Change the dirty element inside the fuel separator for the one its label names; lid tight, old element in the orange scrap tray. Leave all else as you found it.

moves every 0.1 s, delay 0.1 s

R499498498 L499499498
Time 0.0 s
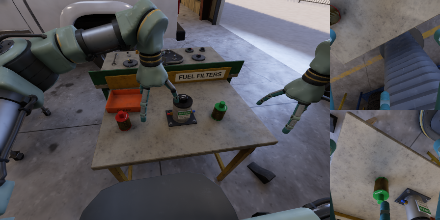C546 R615595335500600500401500486142t500418647i571541647m429541647e638528269 L493581338500600500599500515142t500582647i571459647m429459647e428535315

B502497498
B508488493
B515476486
B522464480
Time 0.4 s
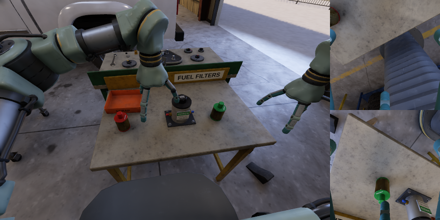C545 R616594336500600500401500486142t500418647i571541647m429541647e639528270 L493580338501600500599499515142t500582647i571459647m429459647e428535315

B528455474
L506500502 B533447470
B535443468
B535443468
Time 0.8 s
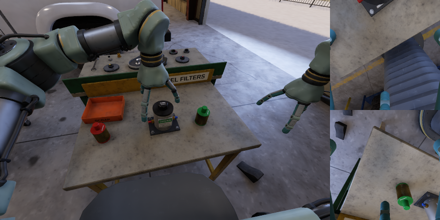C546 R615595336500600500401500486142t500418647i571541647m429541647e635528268 L493581338500600500599500515142t500582647i571459647m429459647e425535312

B534446469
B530451471
B525459476
B519469482
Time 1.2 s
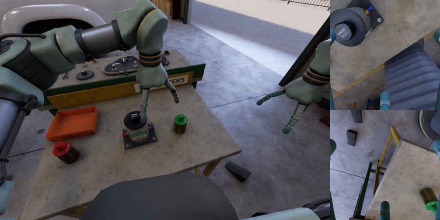C546 R614595335500600500401499486142t500418647i571541647m429541647e635528267 L492581337500600500599500515142t500582647i571459647m429459647e424535311

B512482490
hold
hold
hold
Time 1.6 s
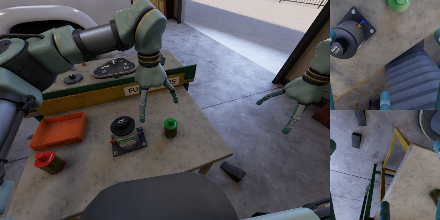C546 R613595334500600500401499486142t500418647i571541647m429541647e636528267 L491581337500600500599500515142t500582647i571459647m429459647e425535313

hold
R504502501
hold
hold
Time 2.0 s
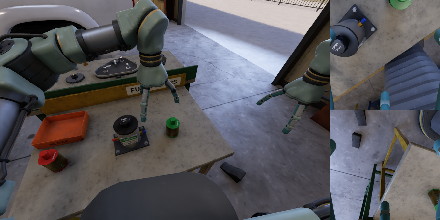C546 R615594336500600500401500486142t500418647i571541647m429541647e639528269 L493581338500600500599500515142t500582647i571459647m429459647e428535315

hold
hold
hold
hold
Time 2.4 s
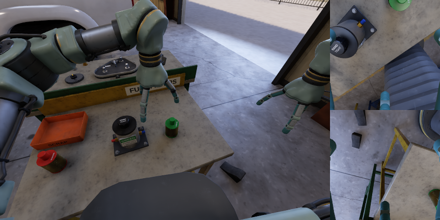C546 R615595335500600500401500486142t500418647i571541647m429541647e638528269 L493581338500600500599500515142t500582647i571459647m429459647e427535314

hold
L500499499
hold
R499498497500501500500
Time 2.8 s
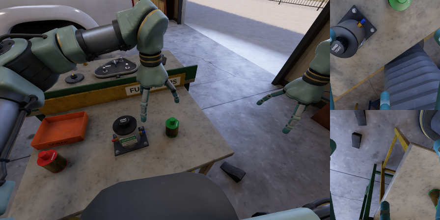C546 R615595335500600500401500486142t500418647i571541647m429541647e638528269 L493581338500600500599500515142t500582647i571459647m429459647e428535315

R500498495500502500500
R501498494500503500500
R503499493500504501500
R503499492500505501500
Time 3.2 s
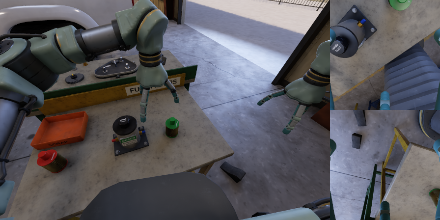C546 R615595334500600500401500488142t500418647i571541647m429541647e639528268 L493581338500600500599500515142t500582647i571459647m429459647e428535315

R504500490500507502500e503504493
R503501489500508502500
R503501488500509502500
R502502487500510502500
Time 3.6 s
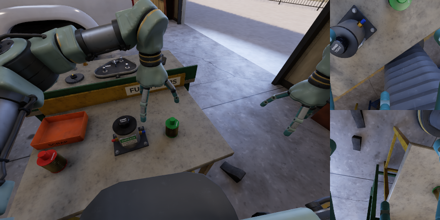C546 R616595332497600500400497496142t500418647i571541647m429541647e640530265 L493581338500600500599500515142t500582647i571459647m429459647e427535315

R501503487499510503500
R499505486499510504500
R498505487498511504500
R495506487499511504500
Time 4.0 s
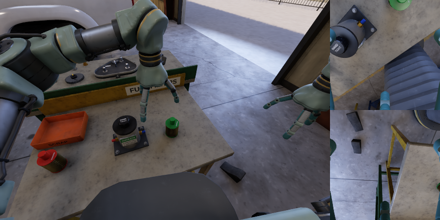C546 R617597328493600500401493508142t500418647i571541647m429541647e642535261 L493581338500600500599500515142t500582647i571459647m429459647e427535315

R493507488498511504500e504517496
R489508489498510505500e504522498
R487508491498510505500e504524499
R484508492498510505500e503526502
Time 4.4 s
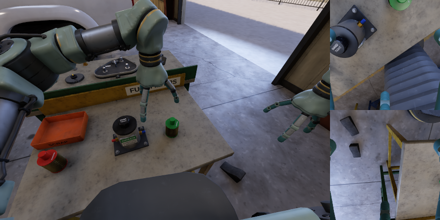C546 R614600325488599499403488521142t500418647i571541647m429541647e643540259 L493581338500600500599500515142t500582647i571459647m429459647e427535315

R481507494497509505500e502526505
R478506496497508505500e502527509
R477505498497507504500e499525512
R474503499497507504500
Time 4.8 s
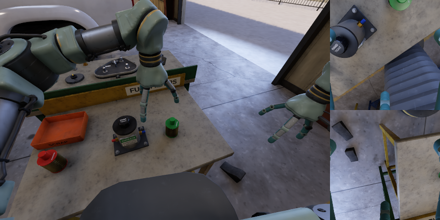C546 R608603324482598497407484532142t500418647i571541647m429541647e644547259 L493581338500600500599500515142t500582647i571459647m429459647e427535315

R473502501497506503500
R473499502498505502500e496518519 Le502500500
R472498503498504501500e495514521 Le502500500
R472495503498504500500e494509523
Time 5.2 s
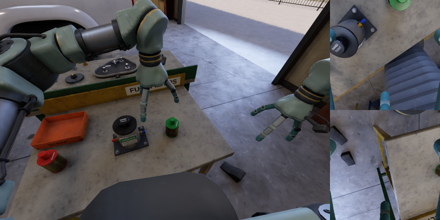C546 R599604324478597495410482539142t500418647i571541647m429541647e644555264 L493581338500600500599500515142t500582647i571459647m429459647e427535315

R471493504498504499500e493507526
R472490504499503498500e492505527
R475489504499503497500e492501525
R477489503500502497500e492498524
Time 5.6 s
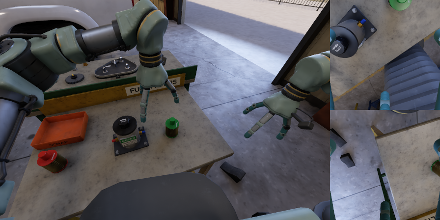C546 R590602326479598494411484543142t500418647i571541647m429541647e641557271 L493581338500600500599500515142t500582647i571459647m429459647e427535315

R480487503500503496500e491494524
R482486503500503495500e491491522 Le502500500
R484485503501503494500e490490520
R485486502501503494500e490489519
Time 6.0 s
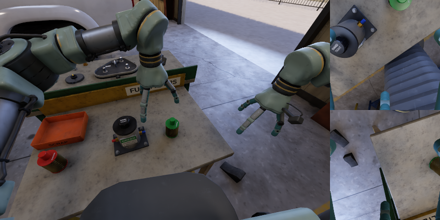C546 R584598328484599494412488546142t500418647i571541647m429541647e639555278 L493581338500600500599500515142t500582647i571459647m429459647e427535315

R487485501502502494500e490487518
R489486501501503494500e492485515
R491486500502503494500e493487513
R493487500502503495500e493487511
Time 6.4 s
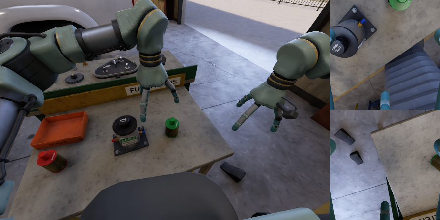C546 R580593329491600497413494549142t500418647i571541647m429541647e636551284 L493581338500600500599500515142t500582647i571459647m429459647e428535314

R494489500502502495500e494487509
R496490500501502496500
R496491500501502496500
R497491499501502497500
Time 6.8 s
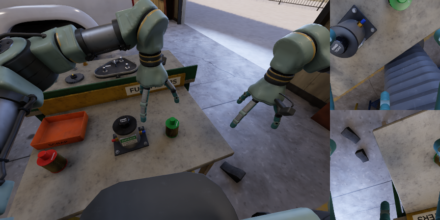C546 R578590329497600499414498551142t500418647i571541647m429541647e634546287 L493581338500600500599500515142t500582647i571459647m429459647e428535314

R498493499501502497500
hold
R499497499
hold
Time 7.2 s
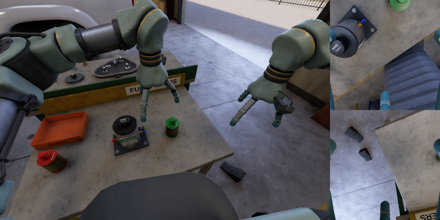C546 R578588329500600499415500553142t500418647i571541647m429541647e633544289 L493580338500600500599500515142t500582647i571459647m429459647e428535314

hold
hold
R498498498
R498497497
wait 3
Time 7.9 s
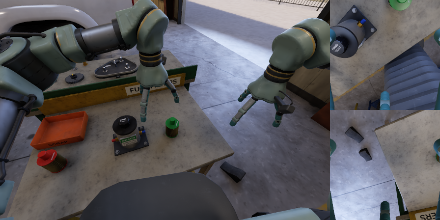C546 R578588329500600499415500553142t500418647i571541647m429541647e633544289 L493581338500600500599500515142t500582647i571459647m429459647e428535314

R484498500501498500500t500503500i497498500m503498500e491493512 L486501494
R469498502501496500500t500512500i490494500m510494500e483492524 L472504488
R449498504501494500500i490494500m510494500 L453508481
R437499506500493500500t500510499i491495499m509495499 L442510477
R430499507500491500500t500506500i491495500m509495500 L436511474e440514477
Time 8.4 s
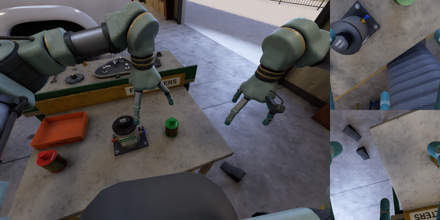C546 R570588330500600500413500550127t500428647i562536647m438536647e628542295 L485582335500600500599500515142t500582647i571459647m429459647e419536313

R429499507500491500500t500505500i490495500m510495500 L436511473e442513473
R430499506500491500500t500505500i490494500m510494500 L436511473e442513468
R431499506500491500500t500507500i490494500m510494500 L437511473e442513463
R431499506500491500500t500508500i491495500m509495500 L437511474
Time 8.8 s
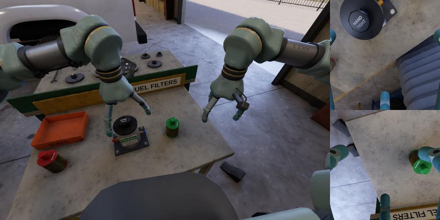C546 R547588333501600500409500541105t500436647i551529647m449529647e613540312 L465586326500600500599500515142t500582647i571459647m429459647e400541303

R430499506501491501500t500508500i496498500m504498500 L436511474
R429499506501492501500t500508500i497498500m503498500 L436511474
R430499507501492501500t500508500 L436511473
R430499507500491500500i487492498m513493498 L437511473
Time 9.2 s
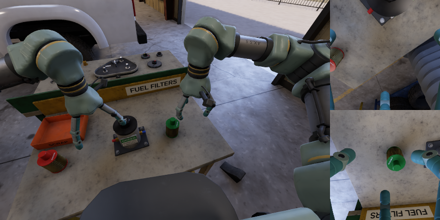C546 R523588335500600500405500531087t500446647i543525647m457525647e592539325 L443591318500600500599500515142t500582647i571459647m429459647e381544288

R431499507500491500500t500500499i499499500m501499500 L437511474
R431499506500491500500t500501500i502501500m498501500 L438511474
R432499507501491501500 L439510475
R432499507501491501500 L448509478
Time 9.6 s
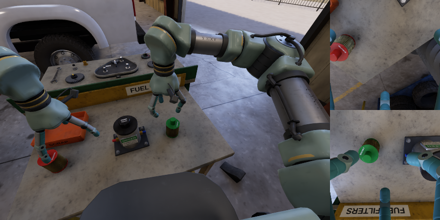C546 R499588338501600500402501521077t500450646i539522647m461523647e568538332 L421595310501600500599500515142t500582647i571459647m429459647e366547267

R433500507501491501500t500501500 L459506482
R434502507500492501500 L477503489
R438508507500492501500 L490501495
R449519506500493501500 L499499499
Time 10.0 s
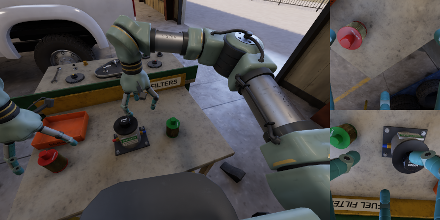C546 R476588341501600500401501511080t500452647i541524646m459524646e546536332 L406598304501600500599499515142t500582647i571459647m429459647e361549251

R462531504501495501500
R478536502501497501500
R490534500
R498522499
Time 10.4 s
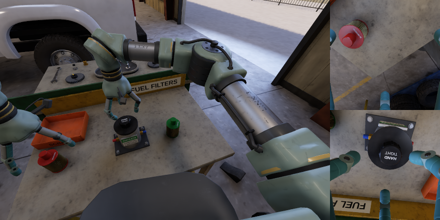C546 R461597343500600500400500504080t500452647i541524646m459524646e530542330 L405598303500600500599500515142t500582647i571459647m429459647e361549250

hold
R501502498
hold
hold
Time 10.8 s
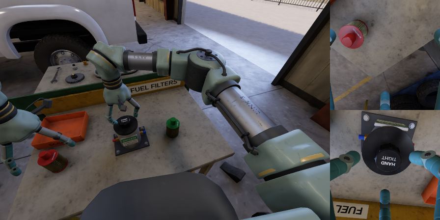C546 R459603343500600500400500503080t500452647i541524646m459524646e529546330 L405598303500600500599500515142t500582647i571459647m429459647e360549250

hold
hold
R503498499 L502498498
R504498499 L503497498
hold
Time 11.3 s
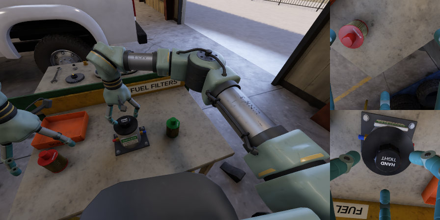C546 R460603343500600500400500503080t500452647i541524646m459524646e529546330 L405598303500600500599500515142t500582647i571459647m429459647e360549250

hold
hold
hold
R500505499500504500500t500505500i496498500m504498500
R500512498500507500500
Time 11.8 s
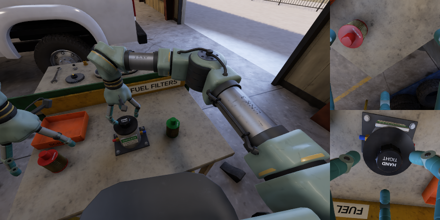C546 R460603343500600500400500503079t500452647i541524646m459524646e530546330 L405598303500600500599500515142t500582647i571459647m429459647e360549250

R499520497500511500500t500505500i496498500m504498500
R498523496500513500500t500505500i496498500m504497500
R498522496500513500500t500509498i489494498m511494498
R498517497500511500500t500502500i497499500m502499500
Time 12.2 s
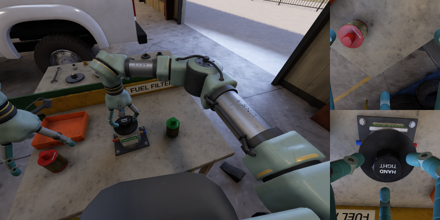C546 R459610343500600500401500516067t500459647i536521646m464521646e529550330 L405598303500600500599500515142t500582647i571459647m429459647e360549250

R500510497500507500500t500509499i489494498m511494498
Rt500502501i498499501m502499501
Rt500510501i492495501m509495501
R502499499500499500500t500510501i492495501m498501501
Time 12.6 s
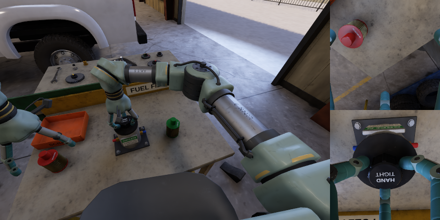C546 R459614342500600500403500524050t500466646i528517646m471517646e528554330 L406598303500600500599500515142t500582647i571459647m429459647e360549250

Rt500502499i497498499m504498499
Rt500511494i484490491m519489491
Rt500524487i469481479m535480479
Rt500531483i461477471m541477471
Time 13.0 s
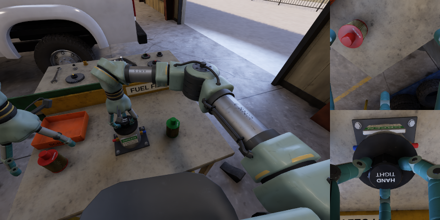C546 R459614342500600500403500523043t500471645i525515646m473515646e528554330 L406598303500600500599500515142t500582647i571459647m429459647e361549251

Rm539479473
Rt500529484
Rm539484475
R501497498t500528485
R500496498
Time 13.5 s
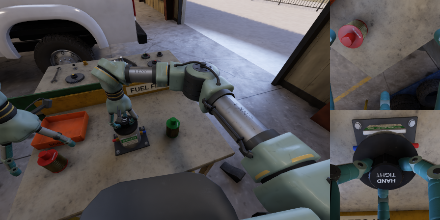C546 R459614342500600500403500523040t500473645i525515645m474511645e528554330 L405598303500600500599500515142t500582647i571459647m429459647e360549250

Rm540485474
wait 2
R501496498501477500500 Lt500492500i493504500m507504500
R501496498501453500500i462476471m541486474 Lt500488500i489506500m511506500
R501496498500434500500 Lt500489500i490506500m510506500
R501496499500429500500i465474472m543489474 Lt500492500i491505500m509505500
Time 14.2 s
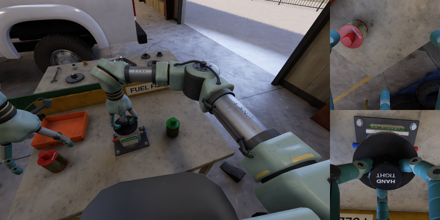C546 R459614342500600501400500503040t500473645i523516645m472510645e528553330 L405598303500600500599500515132t500574647i564463647m436463647e360549250

R501496498500428500500 Lt500494500i490506500m510506500
R501496497500428500500 Lt500495500i490506500m510506500
R501496497500428499500 Lt500494500i491505500m509505500
R502496497500428499500 Lt500493500i490506500m510506500
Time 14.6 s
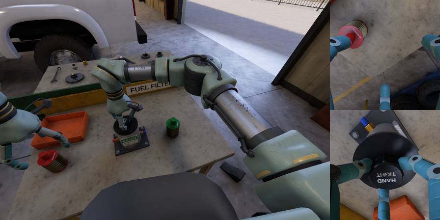C546 R459614342500600501430500428040t500473645i526514645m475512645e529548329 L406598303500600500599500515107t500565647i552470647m448470647e361549250

R502496497500429500500 Lt500492500i490506500m510506500
R502496497500429500500 Lt500492500i490506500m510506500
R503496497500429500500i461477472m540488475 Lt500492500i490506500m510506500
R503496497501428500500 Lt500491500i490506500m510506500
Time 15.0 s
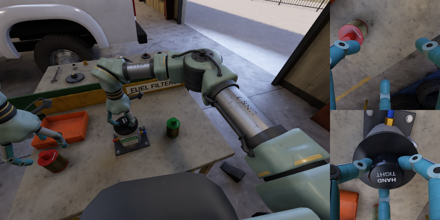C546 R459614342500600500506500400040t500473645i526514645m476512645e528545329 L406598303500600500599500515083t500555647i541477647m459477647e361549250

R503496498500428500500 Lt500492500i489506500m511506500
R503496498500429500500 Lt500489500i489506500m511506500
R503496499500429499500 Lt500488500i495503500m505503500
R503496499501429500500 Lt500487500i496503500m504503500
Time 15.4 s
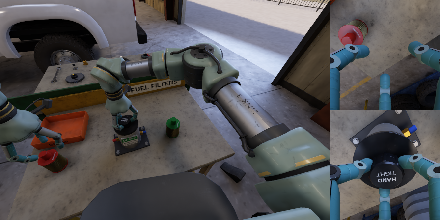C546 R458614342500600500579500438040t500473645i527513645m476513645e527542328 L406598303500600500599500515057t500544647i528484647m472484647e361549250

R503496500501429500500t500527486i459479471e498496498 Lt500490499i498501499m502501499
R503496500500429500500e499499499 Lt500491497i487508495m513508495
R503496501500429500500e498499499 Lt500496500i499500500m501500500
R502496501500429500500 Lt500494499i493504498m507504498
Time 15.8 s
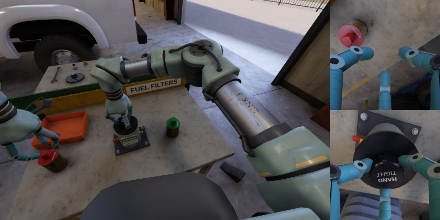C546 R458614342500600500599500517040t500473645i528513646m477514645e527540328 L406598303500600500599500515037t500530646i522488646m478488646e361549251

R502496501500429500500 Lt500485495i485508492m515508492
R502496501500429500500 Lt500500501i504498501m496498501
R501496501500429500500
R501496500500429500500 Li512493505m488493505
